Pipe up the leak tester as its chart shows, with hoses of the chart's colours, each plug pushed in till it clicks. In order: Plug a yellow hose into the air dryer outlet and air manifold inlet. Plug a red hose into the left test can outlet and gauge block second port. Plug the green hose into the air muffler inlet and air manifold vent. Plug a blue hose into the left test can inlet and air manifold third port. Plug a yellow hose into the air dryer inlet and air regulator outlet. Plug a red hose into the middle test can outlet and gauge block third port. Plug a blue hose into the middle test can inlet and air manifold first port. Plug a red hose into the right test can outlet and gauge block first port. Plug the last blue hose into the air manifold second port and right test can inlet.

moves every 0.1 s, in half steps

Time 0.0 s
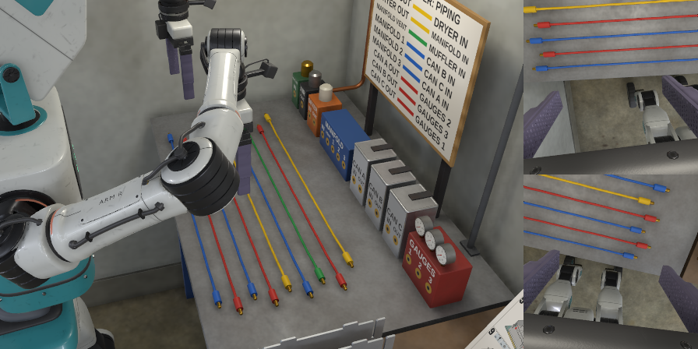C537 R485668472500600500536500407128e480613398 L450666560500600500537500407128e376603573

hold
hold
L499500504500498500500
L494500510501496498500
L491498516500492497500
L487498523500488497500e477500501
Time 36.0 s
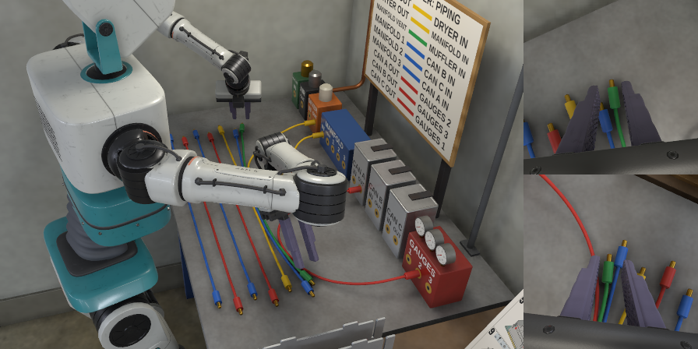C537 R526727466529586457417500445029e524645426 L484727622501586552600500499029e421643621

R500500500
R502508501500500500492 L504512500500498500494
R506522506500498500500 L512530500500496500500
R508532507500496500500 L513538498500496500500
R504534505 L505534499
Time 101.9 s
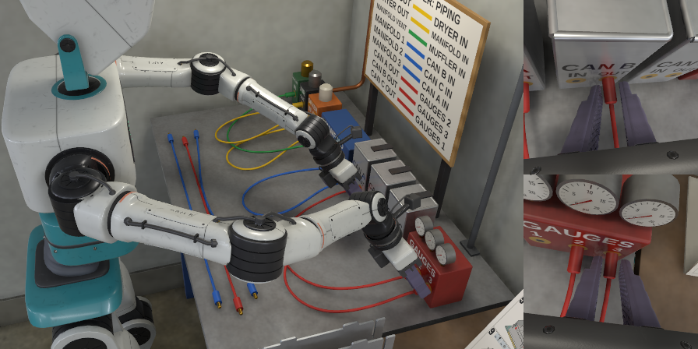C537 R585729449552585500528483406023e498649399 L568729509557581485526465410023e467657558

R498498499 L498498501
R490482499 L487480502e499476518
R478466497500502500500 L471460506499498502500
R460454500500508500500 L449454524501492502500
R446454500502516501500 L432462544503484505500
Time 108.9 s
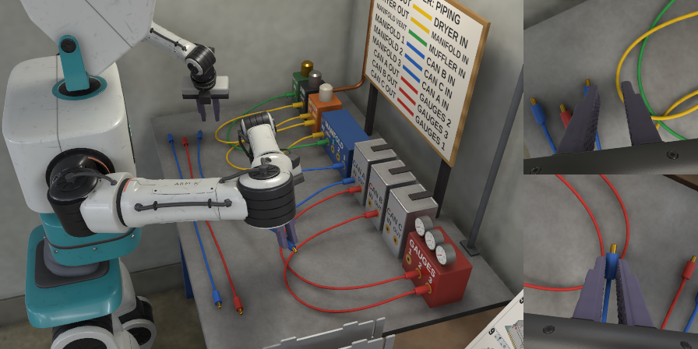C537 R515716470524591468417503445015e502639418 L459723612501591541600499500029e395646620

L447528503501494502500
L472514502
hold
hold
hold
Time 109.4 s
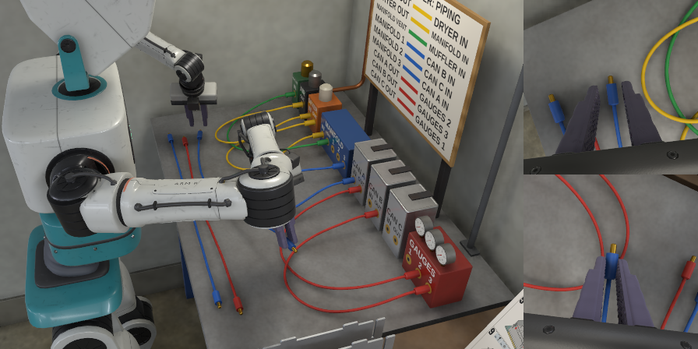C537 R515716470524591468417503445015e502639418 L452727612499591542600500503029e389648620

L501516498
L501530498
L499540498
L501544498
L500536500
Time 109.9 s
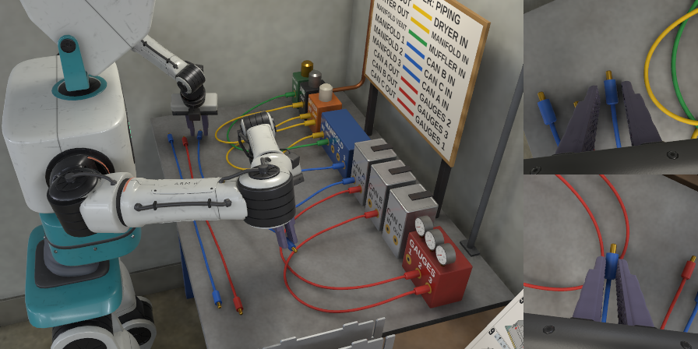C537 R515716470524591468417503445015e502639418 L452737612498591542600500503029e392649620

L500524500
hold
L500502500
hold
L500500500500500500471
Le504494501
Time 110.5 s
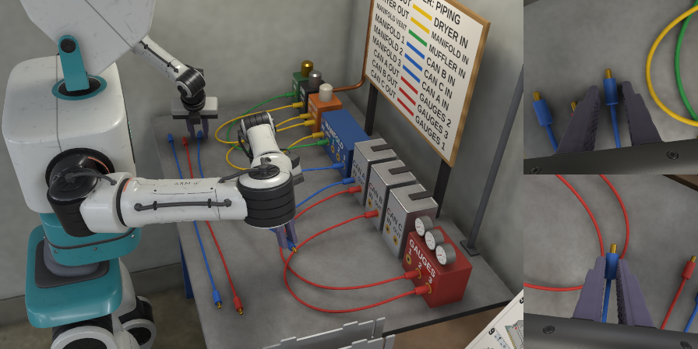C537 R515716470524591468417503445015e502639418 L452739612499591542600500503029e393650620

hold
hold
hold
hold
R507498504500496500500 L501488496
R519496512500490500500 L502468492
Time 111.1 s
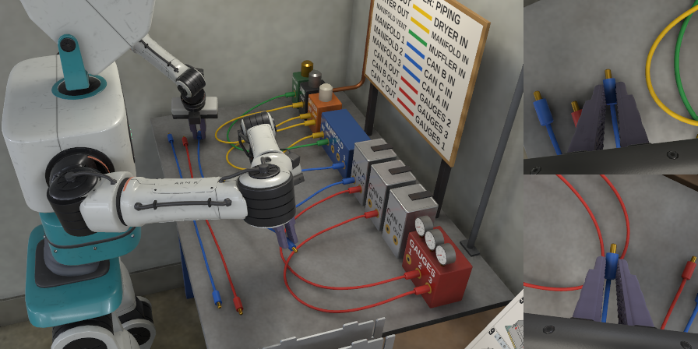C537 R516716471525591468417503444015e502638419 L452738611499591542600500503015e393649620

R535492523502484499500 L516444490500504500500
R551488532505478497500 L537428488500510500500
R560486537505474497500 L561430491501514498500
R563486540502472499500 L582446498499520498500e543474496
R561486541502470499500 L594458501497524497500e548470494
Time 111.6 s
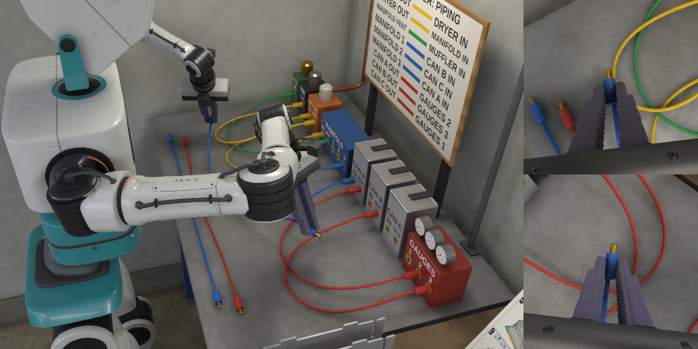C537 R529713479531592476431505428015e503638421 L465721609505591541600499492015e399644619

R556488542505470497500 L598458502497526497500e548476492
R550492540505470497500 L598458500499528496500
R545496539503470497500 L599464497499528496500
R541498537505472497500 L598468492497530495500
R537500536505472497500 L596474485497534495500
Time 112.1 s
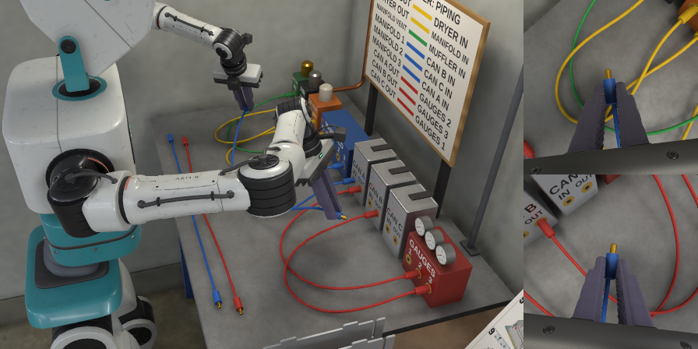C537 R543711490538592489454508412015e503638424 L492711608517592536594496466015e413639616

R533502537505470497500 L590482477497536495500
R528504538504470499500 L583488473497534495500e540492485
R523506536502472499500 L574496468495534494500e536496486
R519506535503472497500 L566504461495536494500e529502488
R515510534505470497500 L559512457497536495500e524504489
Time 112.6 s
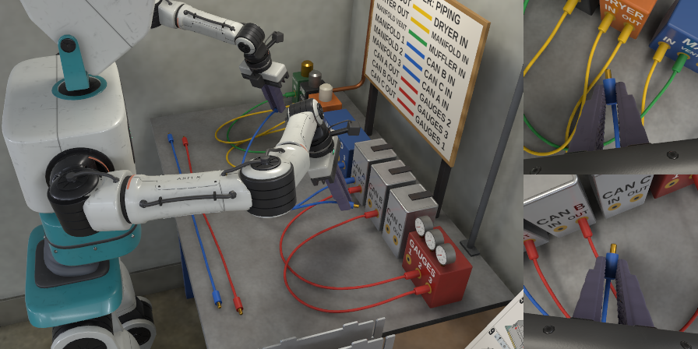C537 R550713500540591503481511403015e503640426 L514708600531592524577491437015e424638612

R512512535504470499500 L554516454497534495500
R510512535504472499500 L548520452495534494500
R509512534505472497500 L546522451495534494500
R507514533503470497500 L544522451497534495500
R509514532502472499500 L545522449497536495500
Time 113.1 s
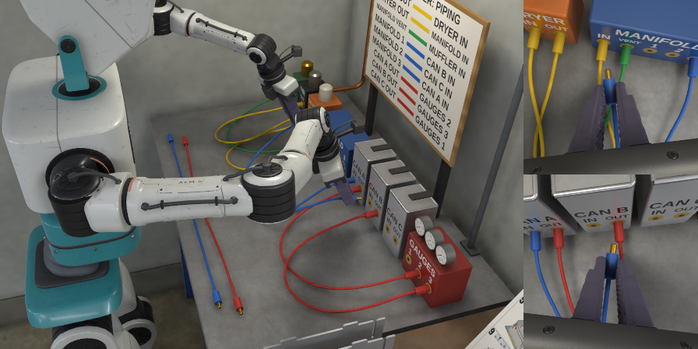C537 R553716510539591517509515402015e503644427 L528714587540591510551486415015e432642608

R509520532504474499500 L544528451495534494500
R514532531504474499500 L545536453495532494500
R515538526502480499500 L542540465497526497500e532520478
R516538515 L532544485
R511526505 L517536499501504498500
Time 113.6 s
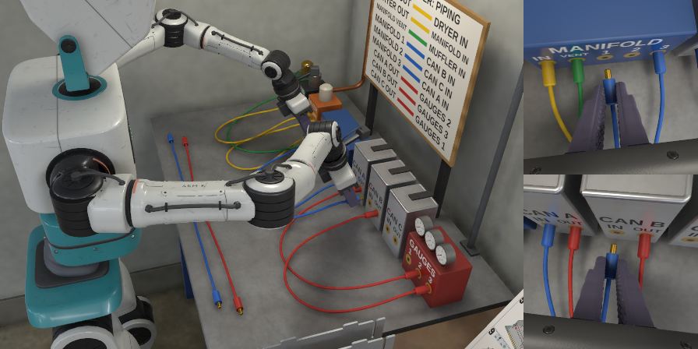C537 R557725517535590526528517405015e503651431 L539724576543590496528483406015e440648603

R504512501 L506518502
R500502500
hold
hold
R508510502 L507510504
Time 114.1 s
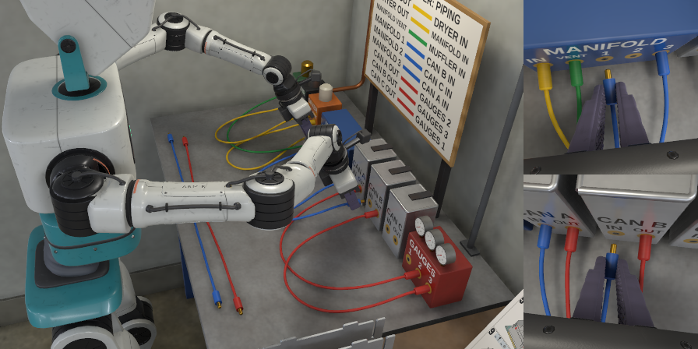C537 R558726517535590527528517405015e503652432 L540726577544590496527483405015e441649602

R513518504 L513518506
R517516505 L517516505
R519504506 L519504506
R519500506 L519498506
R517500505 L517500505
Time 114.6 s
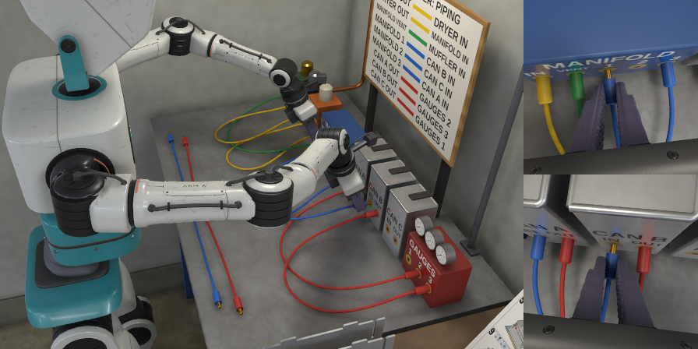C537 R562729518535590526528517405015e503654436 L545729578544590496528483405015e444652599

L513500504
R510500501
hold
hold
R516500503 L515500505
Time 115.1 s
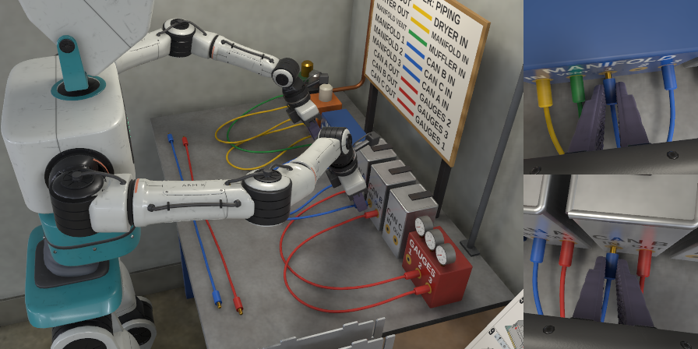C537 R563729519534590526528517405015e503655437 L545729578543590496527483405015e445652598

R524500505 L523500507
R527500506 L527500508500500500500
R531500507 L531500509
L531500509
L521500506
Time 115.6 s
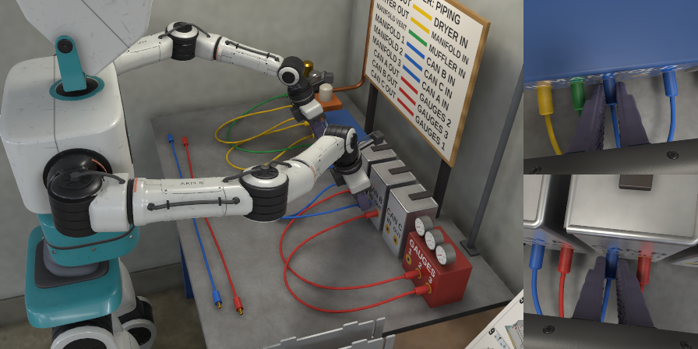C537 R565729519533591526528517405015e502656441 L547729579541591496528483405015e448653595

R510500503 L510500503
R498500499 L498500499
R497500497 L496500499
R497498497
hold
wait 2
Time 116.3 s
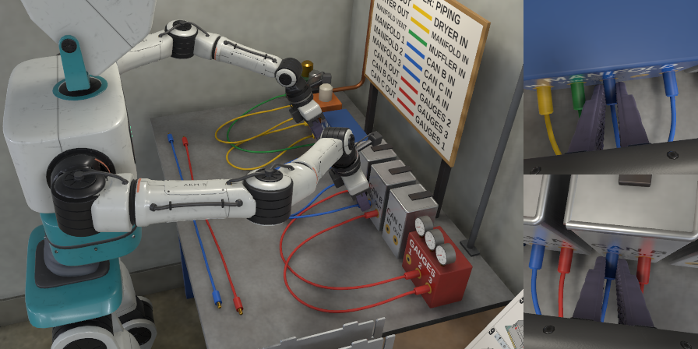C537 R565729519535590527528517406015e503655438 L547729579544590496527483405015e446653598

R496498499499500502510 L496498499500500500510
R496498499499500502508 L496498499500500500508
hold
hold
hold
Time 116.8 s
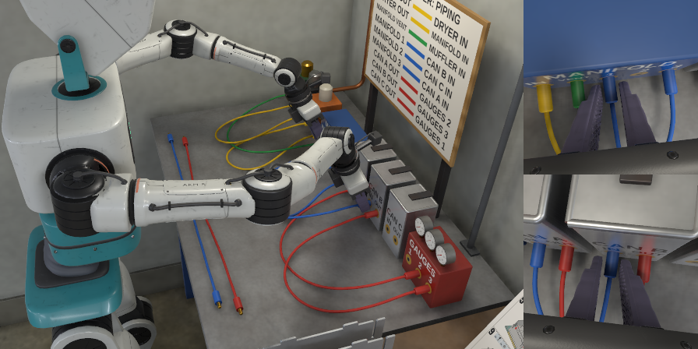C537 R564729519535590527528517406023e502655438 L547729579544590496528483405023e446653598

R501500498
R499498498 L500498500
R491482495 L489476501
R483464488 L475456501500498500500
R470454476498508499500 L452452508499488502500
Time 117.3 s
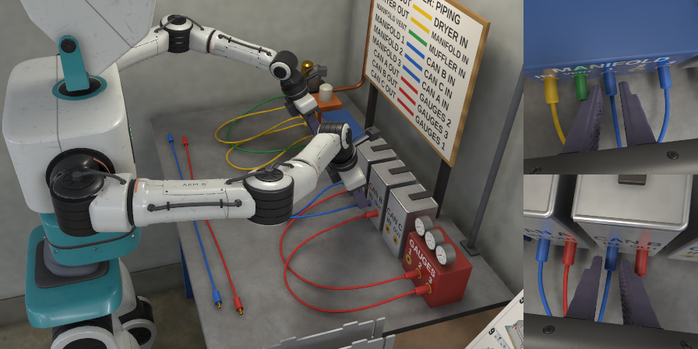C537 R562724517535590526527517405023e503652435 L543723579544590497529483406023e443650600

R460454467498518501500 L432462517501476502500e454458536
R458474460498526501500 L424482525503468503500
R459496456495532503507 L420498528503464505507
R461506457495534503500 L422506529500462506500
R460506459495534503500 L422508531501462504500
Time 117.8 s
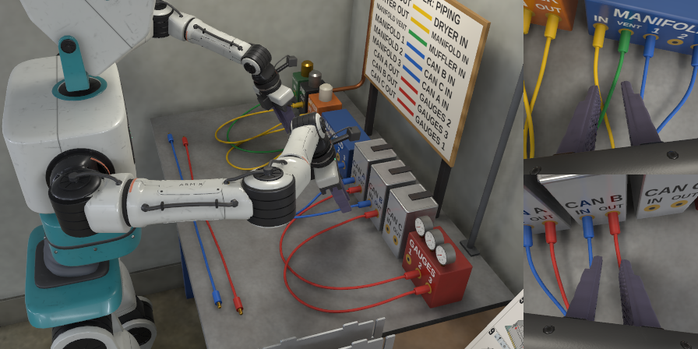C537 R550719506540591513500514401029e503645426 L522719586539591512558485420030e430643609

R459506456495532503500 L420508530503462505500
R459506456495532503500 L422506531503462505500e466490515
R458506458495534503500e499488496 L422506529503462505500
R458506458495534503500e499490496 L420506528502462507500
R458506458495534503500e499492496 L420506530502462507500
